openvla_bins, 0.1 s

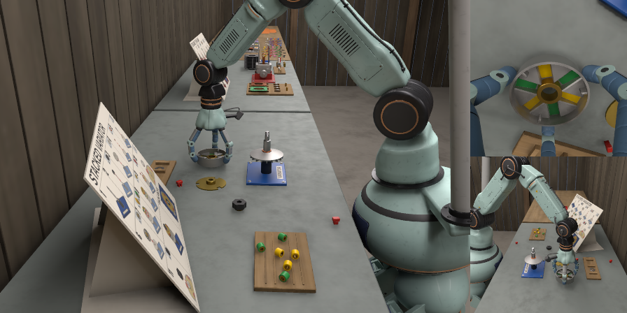R -69 -4 1325, 0 93 36, -12 36 -92, 86, tips 0 -50 147, 44 25 147, -45 25 147. Base. Camera 512, 0 -93 -37

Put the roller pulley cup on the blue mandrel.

128 121 125 128 128 128 128 128 128 128 128 128 128 128 128 128 128 128 128
